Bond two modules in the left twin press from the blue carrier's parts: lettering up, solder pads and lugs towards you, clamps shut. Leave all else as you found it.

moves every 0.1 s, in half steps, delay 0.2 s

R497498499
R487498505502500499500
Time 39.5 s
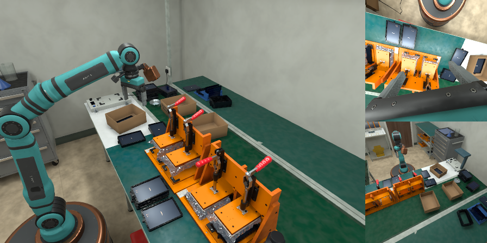C532 R443623490500600500416500555110

R472500516505500497500
R444500535510500494500
R414502555515500489500
R392504568518500487500
R380506575520500486500
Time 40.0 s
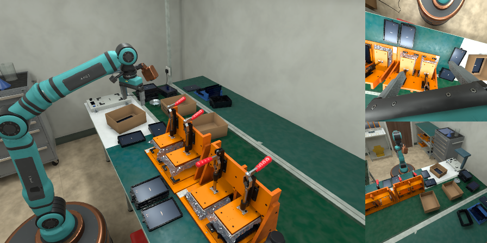C532 R440623492501600502416500555110

R377506579522500487500
R375506580522500487500
R375506580524500486500
R377506579524500486500
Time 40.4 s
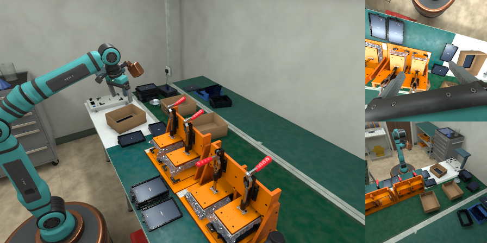C532 R422624504509599512417501555110

R389504572523500489500
R403504564520498491500
R424502549515498494500
R444502535511498496500
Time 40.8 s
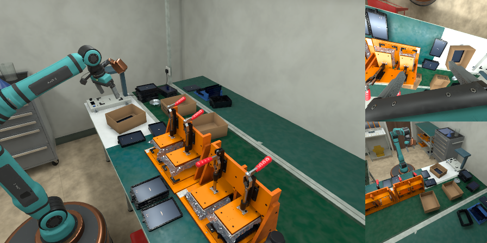C532 R402625517517596524417501555110

R464500521508500498500
R478500513
hold
R494496501502500499500
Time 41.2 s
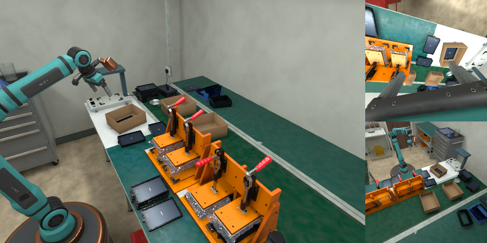C532 R392626525520593530416500555110

hold
hold
hold
hold
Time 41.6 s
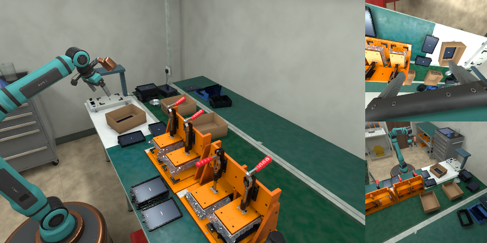C532 R390626526521593531416500555110

hold
hold
hold
R498498497
hold
R498496497
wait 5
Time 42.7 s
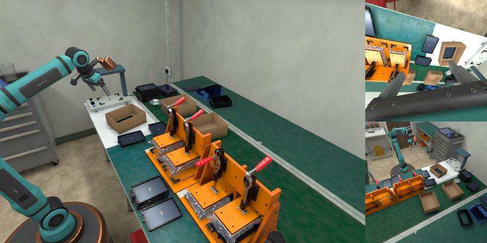C532 R390626525521593531416500555110

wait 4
B502504497
B506511493
B512518488
B517525483
B521533478
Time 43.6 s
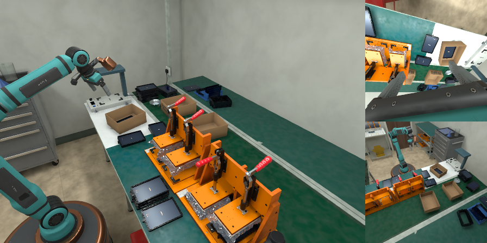C532 R390626527521593531417500556110

B524539474
B528544470
B531549467
B534553464
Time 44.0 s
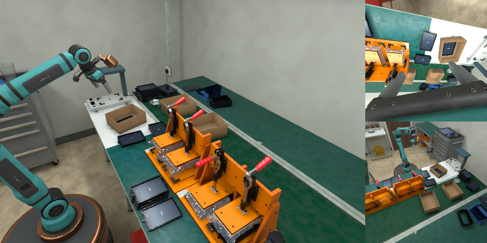C532 R390626537523593530421500562110

B537555462
R497498499 B538557460
B539559459
B539559459
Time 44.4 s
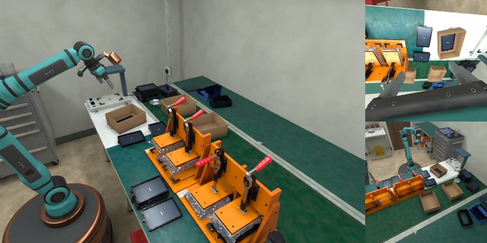C532 R391626553526593527428500570110

B538558460
B537556462
B535554464
B532550466
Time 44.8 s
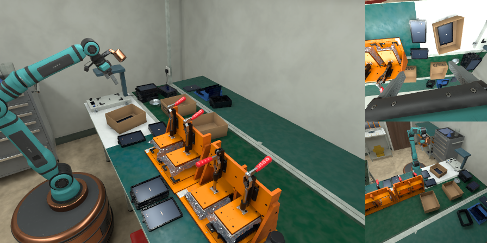C532 R395626570529593523438500578110

B529545469
B526540473
B522534477
B517527481
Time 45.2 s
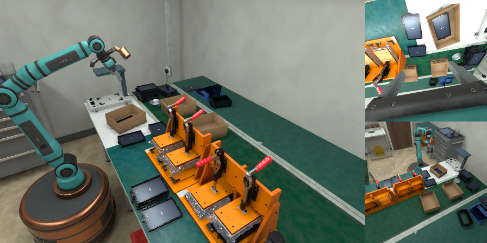C532 R399626584532593520446500584110

B512520486
B508513491
hold
hold
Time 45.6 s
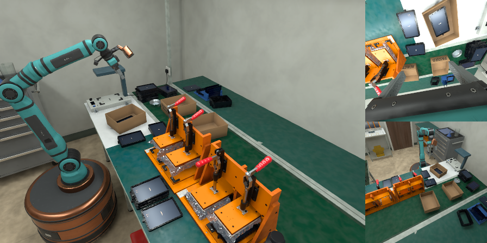C532 R401626591533593519450500587110

hold
hold
hold
R507510508501506502500
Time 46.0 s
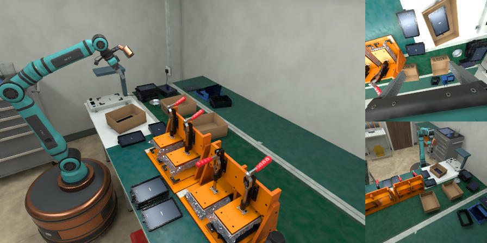C532 R402626591533593519450500587110

R517524520502514503493
R537548539501526506500
R550566554503536510493
R561580564503544512500
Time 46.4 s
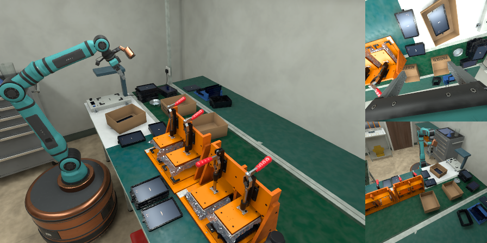C532 R403628593532593518454499589103

R564588569503548512494
R565588571503548512500
R563588572504548511495
R564588574504548511500
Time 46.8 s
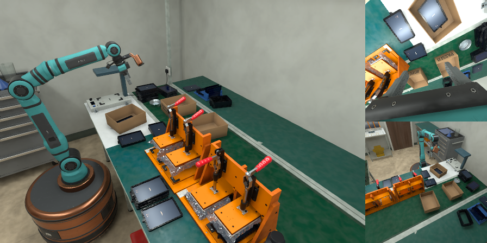C532 R414642603530595511478495597092

R564590574504548511494
R566590573504548511500
R566588573504548511495
R566588573503550512500
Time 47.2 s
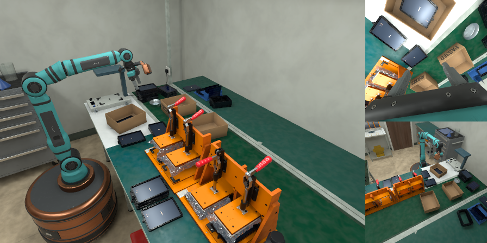C532 R425657615525597506506492600081

R564588574503550512495
R564588574505548513500
R564588574505548513494
R563588572504548511500
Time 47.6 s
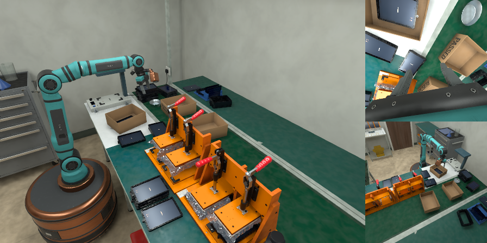C532 R436672628519598501535492593071

R564588574503548512495
R564588574503548512500
R564588574504548511495
R564588574504548511500
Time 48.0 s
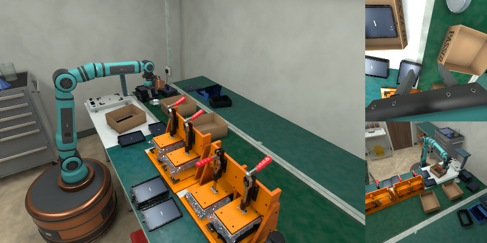C532 R447687640512599499560494580060

R561584573504546511497
R556576564504542511500
R547562553503534510500
R534544538504526507500
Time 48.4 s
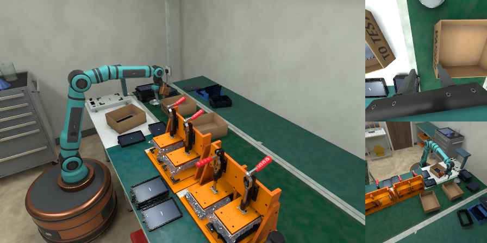C532 R458701652505600499579497561052

R522530526502518503500
R514518515501512502500
R508510509
hold
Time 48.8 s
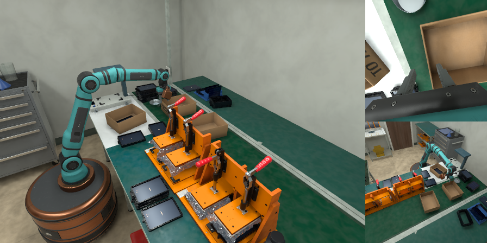C532 R464709659501600500588499548052

hold
hold
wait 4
R497510499
R497528499
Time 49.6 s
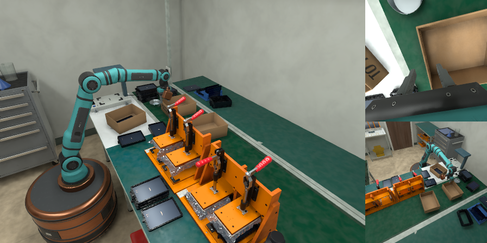C532 R465710660500600500589500547052

R496554498501500502500
R498572497
R498574497
R498564497
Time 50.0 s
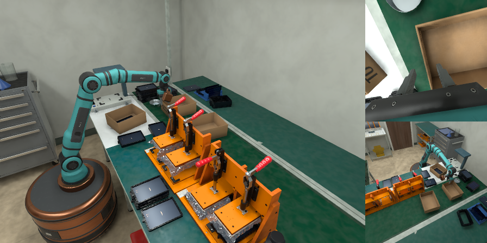C532 R465716660500600500589500547052

R497546499
R499534498
R499520498
R499510498
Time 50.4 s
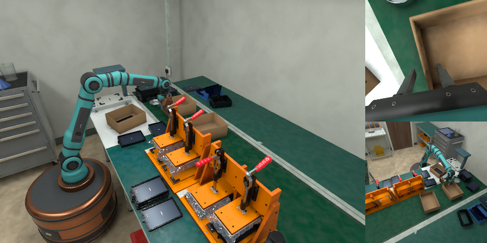C532 R465727659500600500589500547052

hold
hold
R497498499500502500460
R499498498500502500460
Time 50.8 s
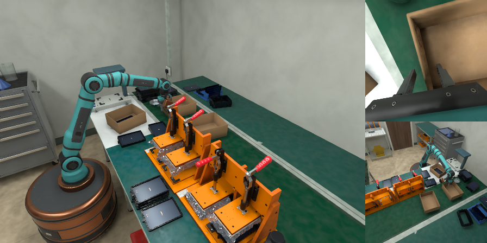C532 R465729659500600500589500547052

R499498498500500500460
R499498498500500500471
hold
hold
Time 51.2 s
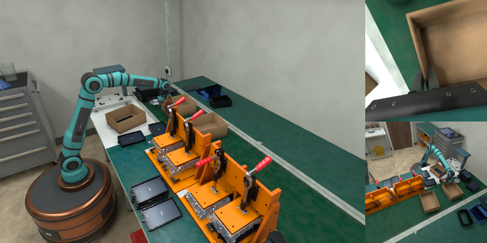C532 R465729659500600500589500546004

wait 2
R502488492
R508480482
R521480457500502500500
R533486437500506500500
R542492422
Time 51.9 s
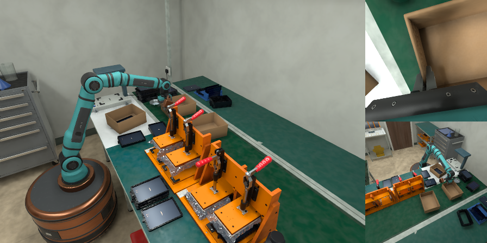C532 R465728658499600500589501546004

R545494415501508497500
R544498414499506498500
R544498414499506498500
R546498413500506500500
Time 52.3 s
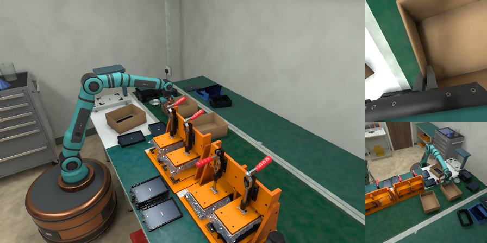C532 R471727647499600500590501543006

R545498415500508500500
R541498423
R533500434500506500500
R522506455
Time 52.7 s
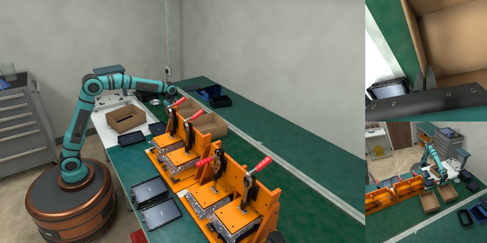C532 R479726633500600501592500540004

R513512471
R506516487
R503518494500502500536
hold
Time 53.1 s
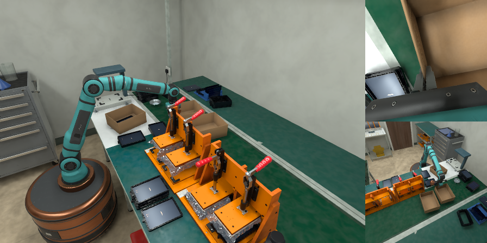C532 R483727624500600501593500538004

hold
hold
R496494500
hold
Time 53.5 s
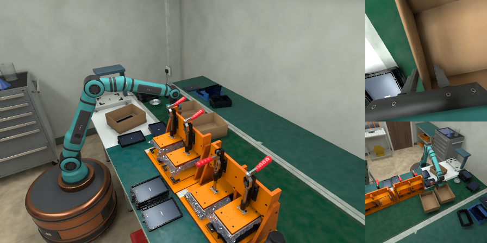C532 R484730623499600500593500537040

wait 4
R498496501
hold
hold
hold
R498480501
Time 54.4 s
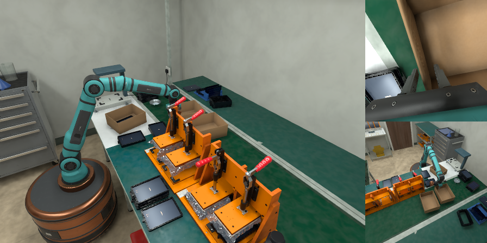C532 R484729624500600501593500537040

R498456501
R498418501
R495390499
R478374490500498496500
R457372481498498489500
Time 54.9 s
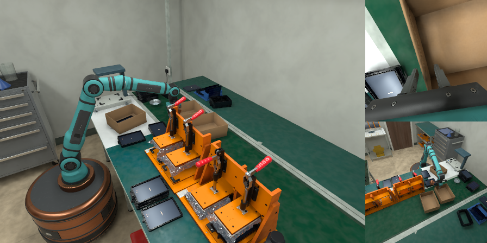C532 R484724624500600501593500537040

R434380471500498484500
R420388466502498480500
R414396460504500479500
R410398458506500478500
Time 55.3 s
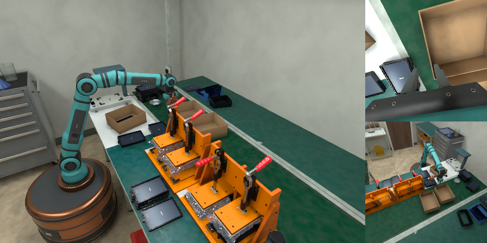C532 R479703621504600500592496538040

R410400453507500477500
R410402449509502476500
R408406445511502475500
R408410442511504475500
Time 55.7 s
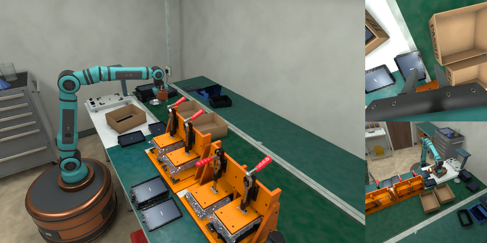C532 R464687615517599503591483538040

R408414438513504474500
R409416433514506473500
R408420426516508472500
R408424422516508472500
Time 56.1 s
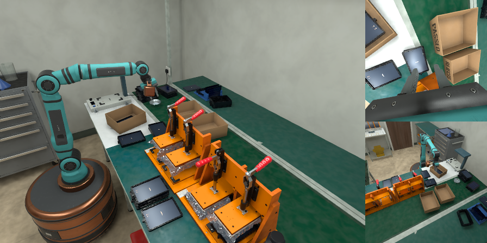C532 R449672605531595509588468535040

R411430415517510474500
R412436410517514474500
R418444400518518475500
R423454392519520477500
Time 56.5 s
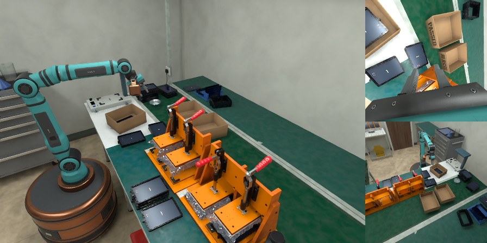C532 R434659593546587516583451527040

R435468381518524480500
R448482373519526484500
R467498364518530492500
R484512361518530499495
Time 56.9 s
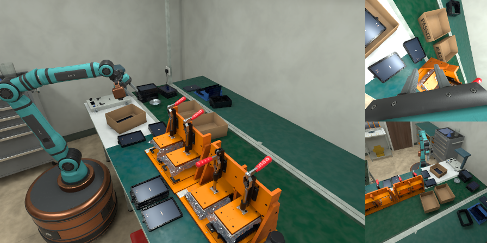C532 R422651576559578519578438512040

R501528360517530506500
R514538362515530510490
R524546363517528513500
R529550364516524516500
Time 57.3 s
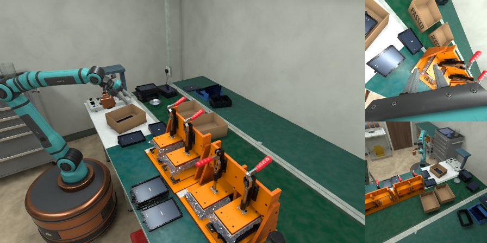C532 R418652554564574518576436493035

R532554368519522517500
R533556370520520518500
R532560372522518517500
R532560372524516516500
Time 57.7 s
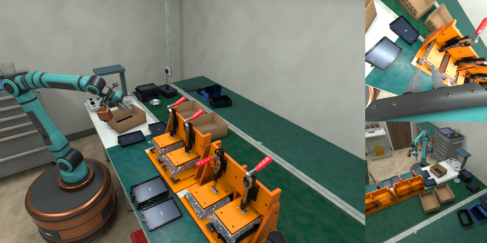C532 R422660532561577517579443475025

R530560373522516515500
R526560374524514514500
R524560375526514513500
R522562376527512510500
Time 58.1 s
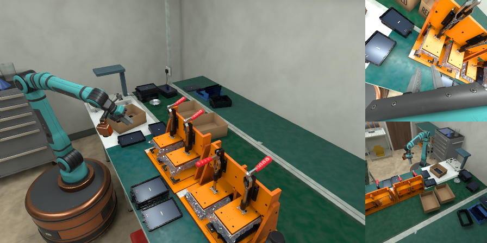C532 R427670511555580522580455461025

R520562377528512509500
R517562379529512506500
R514562378528512504500
R513562379529512502500
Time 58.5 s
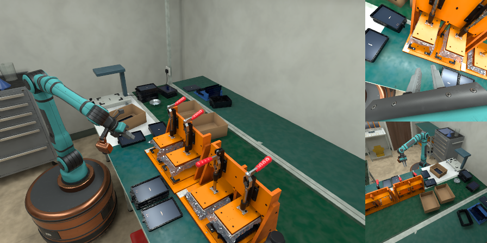C532 R431681490552580530579467449025

R510562378530512499500
R510562378530512496500
R508564379529512494500
R508564379529512494500
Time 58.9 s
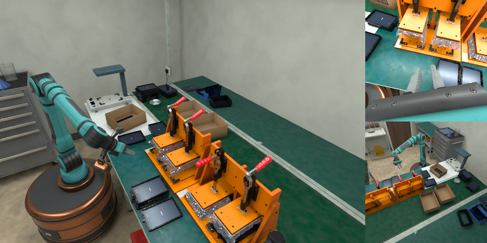C532 R434691470554574540576478439025

R508564379530512492500
R508564379529514490500
R508566379529516486500
R509564381528518484500
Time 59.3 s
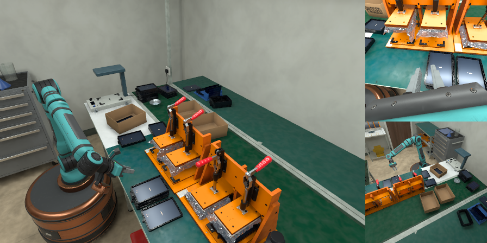C532 R435702450559565549571487431025

R511566380527518482500
R514566381526520480500
R516566381526522480500
R520564384525524479500
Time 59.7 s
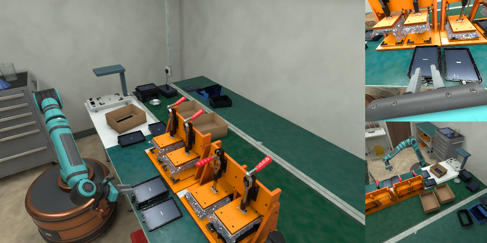C532 R437713430568551552564493423025

R520558396521524481500
R519548414518522483500
R515534438512516486500
R510522457508512490500
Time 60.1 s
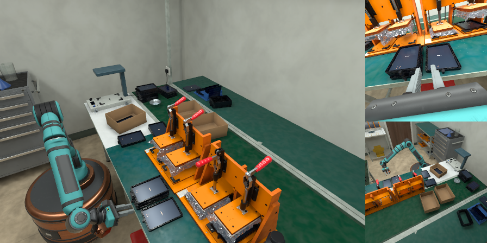C532 R440724410580535549553498415025

R505512474506508494500
R503504485502506496500
hold
hold
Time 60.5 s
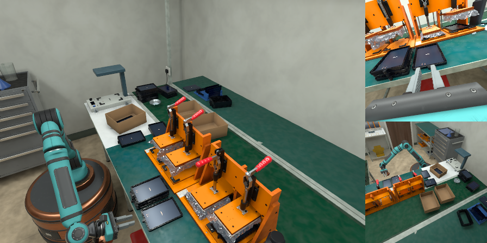C532 R442730402585527545546500411025

hold
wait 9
R511508507
R525520515
R542534524
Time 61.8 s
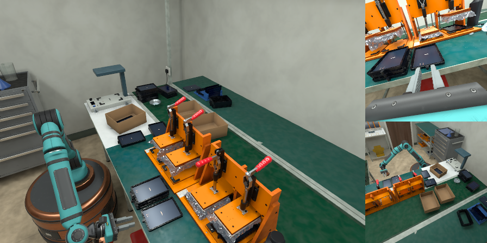C532 R443730401586526544545500411025

R549538529
R547532528
R535520521
R522510515
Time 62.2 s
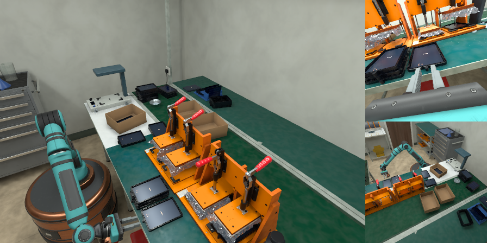C532 R449735404586526544545500411025

R512504509
hold
hold
hold
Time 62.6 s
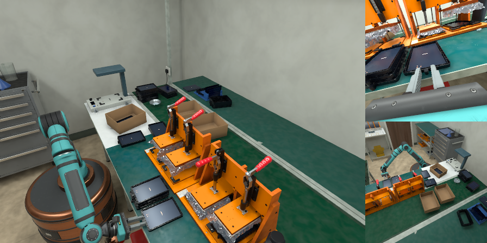C532 R453738406586526544545500411025

R501500502500500500475
hold
hold
hold
